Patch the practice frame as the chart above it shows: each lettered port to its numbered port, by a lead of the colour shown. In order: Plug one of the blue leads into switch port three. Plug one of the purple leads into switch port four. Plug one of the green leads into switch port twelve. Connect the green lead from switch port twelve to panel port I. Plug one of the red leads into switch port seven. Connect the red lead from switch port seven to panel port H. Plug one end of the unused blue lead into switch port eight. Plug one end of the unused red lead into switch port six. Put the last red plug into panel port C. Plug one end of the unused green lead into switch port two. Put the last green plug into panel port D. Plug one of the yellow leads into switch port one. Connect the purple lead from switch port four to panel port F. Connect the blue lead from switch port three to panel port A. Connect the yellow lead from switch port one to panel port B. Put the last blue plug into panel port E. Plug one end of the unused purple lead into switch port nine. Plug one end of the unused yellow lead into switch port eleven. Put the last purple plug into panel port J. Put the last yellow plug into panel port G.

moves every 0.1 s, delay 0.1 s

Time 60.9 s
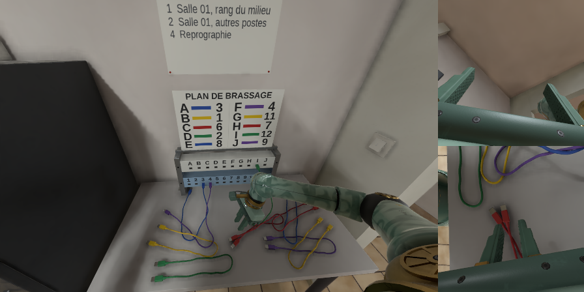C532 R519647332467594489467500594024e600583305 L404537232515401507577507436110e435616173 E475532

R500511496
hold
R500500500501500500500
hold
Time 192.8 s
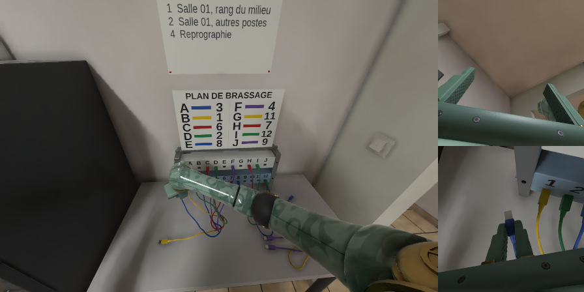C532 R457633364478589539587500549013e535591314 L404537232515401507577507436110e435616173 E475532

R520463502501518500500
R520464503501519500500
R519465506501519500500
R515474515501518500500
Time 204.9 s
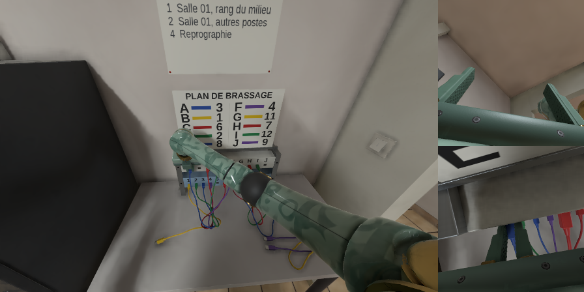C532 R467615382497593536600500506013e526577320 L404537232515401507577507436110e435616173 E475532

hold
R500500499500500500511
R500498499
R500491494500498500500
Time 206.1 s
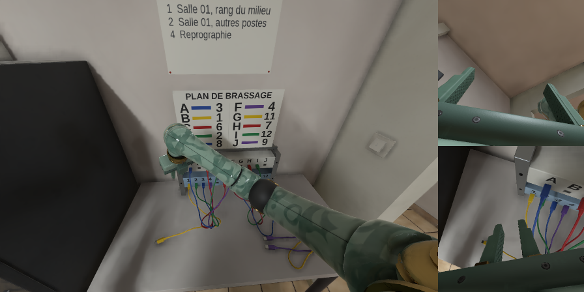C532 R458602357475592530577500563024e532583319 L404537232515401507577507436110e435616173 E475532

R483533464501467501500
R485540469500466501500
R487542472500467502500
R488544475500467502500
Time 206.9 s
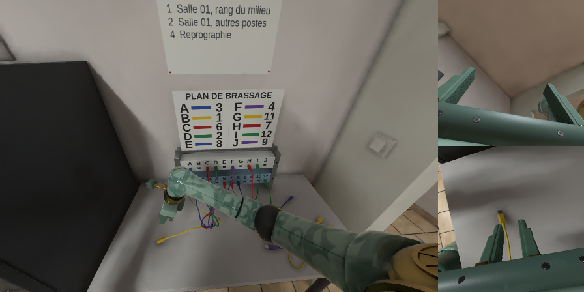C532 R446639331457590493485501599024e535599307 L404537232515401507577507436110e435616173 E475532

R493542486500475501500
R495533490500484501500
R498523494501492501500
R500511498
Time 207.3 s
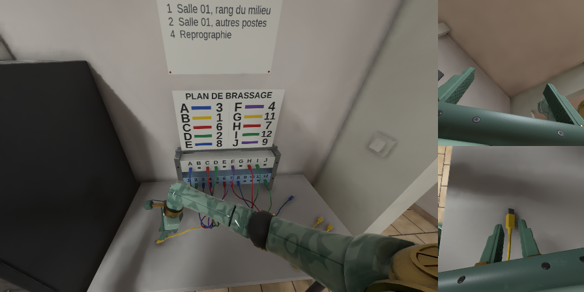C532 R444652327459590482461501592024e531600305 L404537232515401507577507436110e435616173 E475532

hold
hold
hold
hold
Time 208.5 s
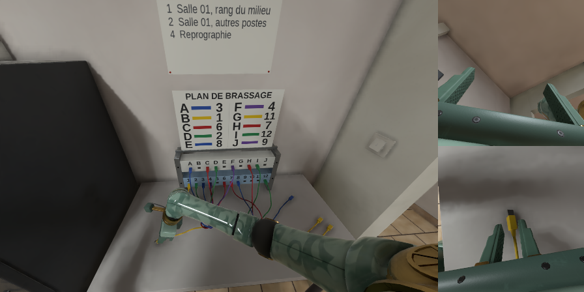C532 R443653326456590494487501599024e534604301 L404537232515401507577507436110e435616173 E475532

R500499499500505500500
hold
hold
hold
R499501500498500499504
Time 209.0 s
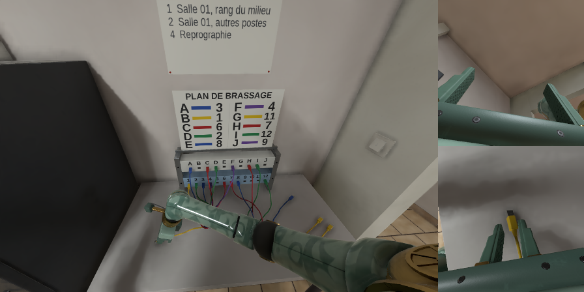C532 R443653326456590496492501600024e534605300 L404537232515401507577507436110e435616173 E475532

R498502500495502497500
R497503499493503495500
R497503499493502494500
R497503500493502494500
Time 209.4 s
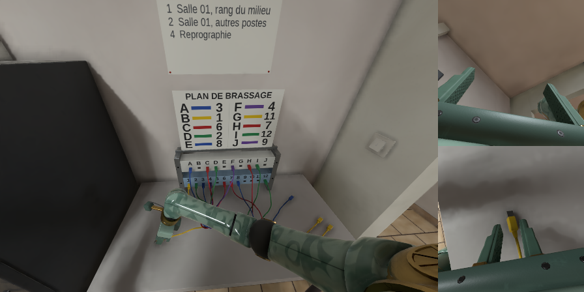C532 R442654325459591491494507600028e531603301 L404537232515401507577507436110e435616173 E475532

R497503500492501495500
R497504500492500495500
R497504500493500495500
R496503500493499495500
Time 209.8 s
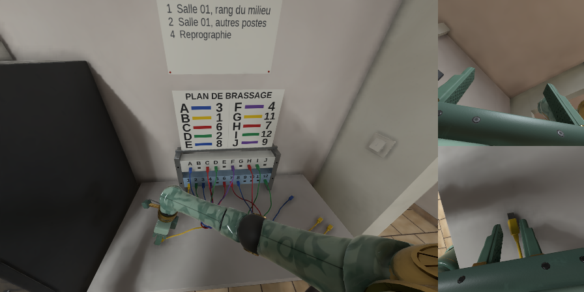C532 R440656325467592480497520598028e521597302 L404537232515401507577507436110e435616173 E475532

R497503500493499495500
R497503499493499496500
R499503499495499497500
R500502500
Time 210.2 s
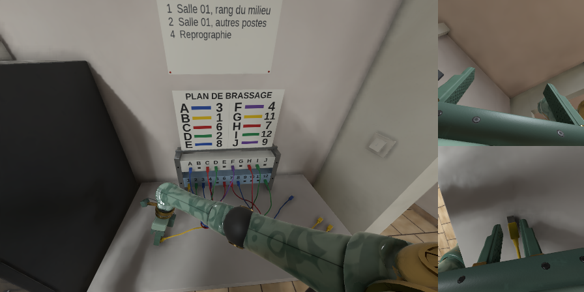C532 R439658325473591470497531595028e511589302 L404537232515401507577507436110e435616173 E475532

R501501500
R500500500500500500500
hold
hold
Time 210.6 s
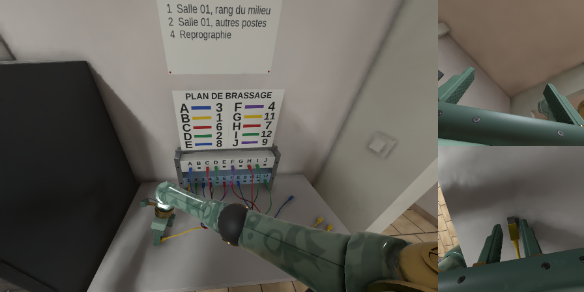C532 R439658325474591468497532595028e510588302 L404537232515401507577507436110e435616173 E475532

R501500500
R503500500
R505500500
R506500500
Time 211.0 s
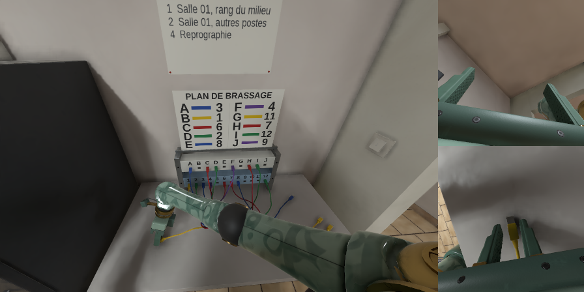C532 R440658325474591469497532595028e511589302 L404537232515401507577507436110e435616173 E475532

R506500500
hold
hold
R500499499500500500472
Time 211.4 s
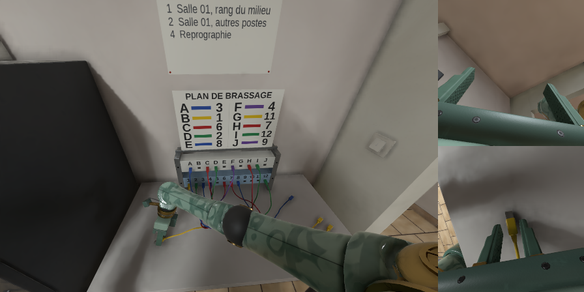C532 R441658325474591469497532595028e514591303 L404537232515401507577507436110e435616173 E475532

hold
R501500500
hold
hold
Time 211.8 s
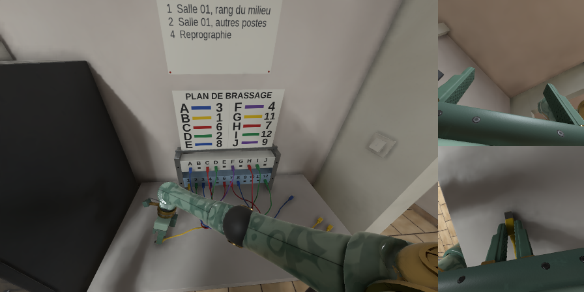C532 R442658325474591469497532595013e514591303 L404537232515401507577507436110e435616173 E475532

hold
R500489500
R500476502
R501463505
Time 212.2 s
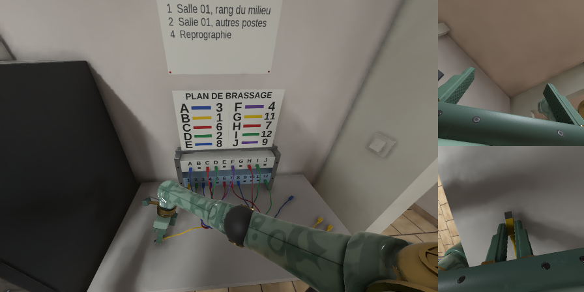C532 R441654326474591469497531595013e516591304 L404537232515401507577507436110e435616173 E475532

R501454508500501500500
R501449512500504501500
R502448514501508502500
R505449517503517503500
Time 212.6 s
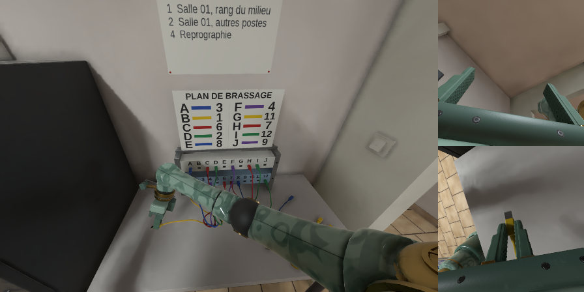C532 R442633330471591472503530595013e520589309 L404537232515401507577507436110e435616173 E475532

R507450519505525504500
R511452521506528505500
R515454522507530505500e523500511
R523459521507530504500e525501510
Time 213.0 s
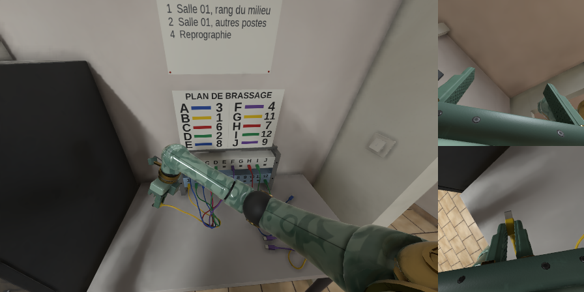C532 R446612339458591495538523590013e531589314 L404537232515401507577507436110e435616173 E475532

R532465519507530503500e529500510
R541475518508530502500e534502508
R546486518508530501500e535504504
R547499521508529500500e533507500
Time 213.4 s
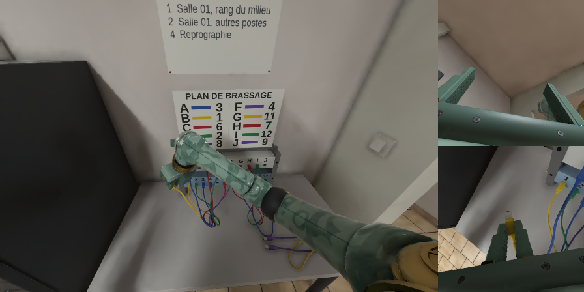C532 R462601347459588524573515567013e545590317 L404537232515401507577507436110e435616173 E475532

R544508526508529498500
R533518533508530497500
R521523541508529497500
R510523544508527497500
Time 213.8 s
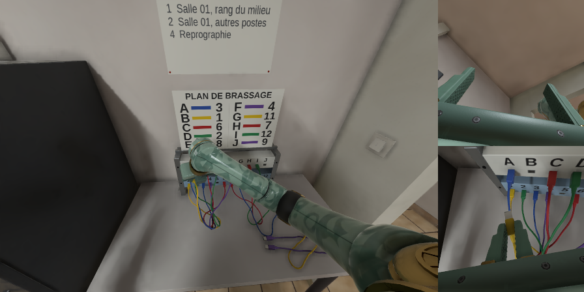C532 R477607361478585548595507531013e551593316 L404537232515401507577507436110e435616173 E475532

R503521542507524496500
R499515533505517497500
R498510523503509499500
R499504512
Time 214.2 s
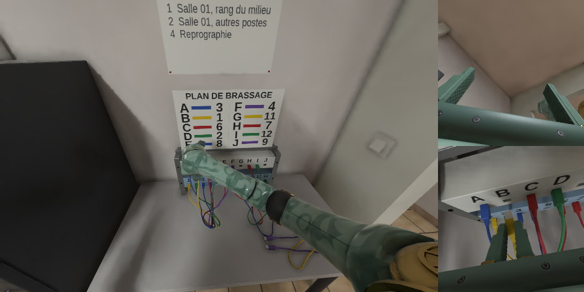C532 R478614376495581558600502506013e544591316 L404537232515401507577507436110e435616173 E475532

hold
hold
hold
R500500500
R500500502500500499500
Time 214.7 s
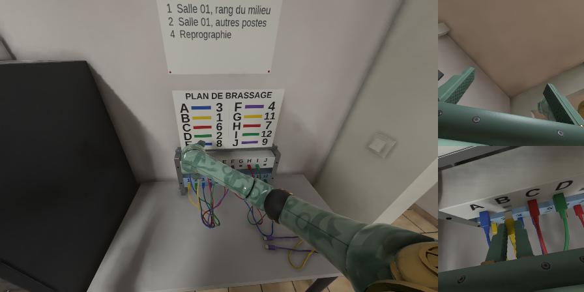C532 R478614376495581558600502506013e544591317 L404537232515401507577507436110e435616173 E475532

R500499503
R500498503
R500499503501500500500
R500500504
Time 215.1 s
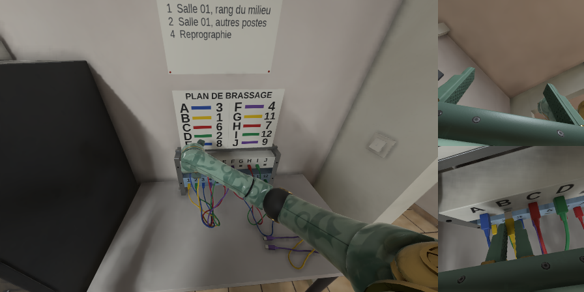C532 R478614378496581559600501506013e543590317 L404537232515401507577507436110e435616173 E475532

R500500504
R500499505
R500499505
R499500506
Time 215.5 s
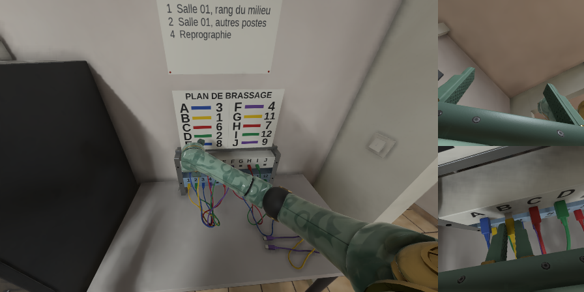C532 R477614380496581559600501506013e543589318 L404537232515401507577507436110e435616174 E475532

R499500507
hold
hold
R500500504
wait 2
R500500506
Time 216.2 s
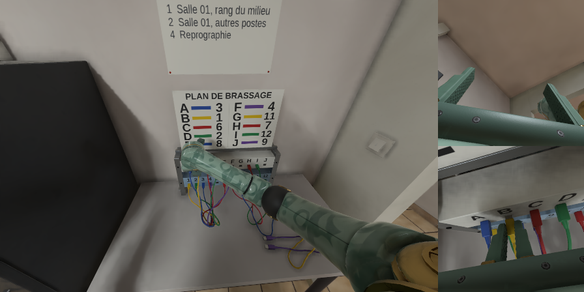C532 R477614381496581558600500506013e542589318 L404537232515401507577507436110e435616174 E475532

R500500508
R499500509
R499500510
R499500509
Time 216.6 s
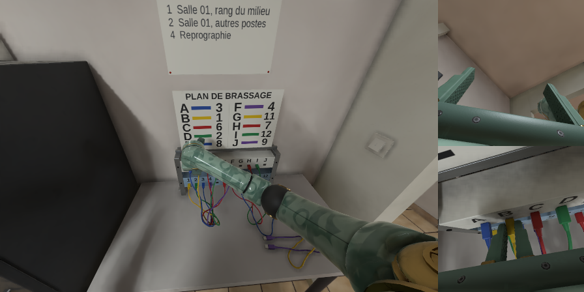C532 R477614382496581558600500506013e542588319 L404537232515401507577507436110e435616174 E475532

R500500508
R500500509
R500500510
hold
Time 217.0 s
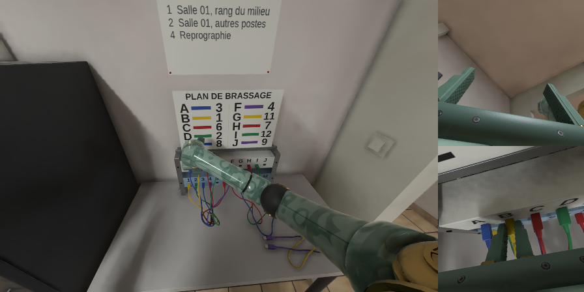C532 R477614383496582557600500506013e541588320 L404537232515401507577507436110e435616174 E475532

R499500511
R499500512
R499500513
hold
hold
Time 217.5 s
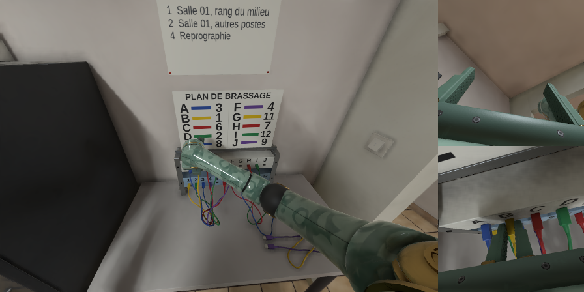C532 R477614383496582557600500506013e541587320 L404537232515401507577508436110e435616175 E475532

R500500506
R500500499
R500500498
hold
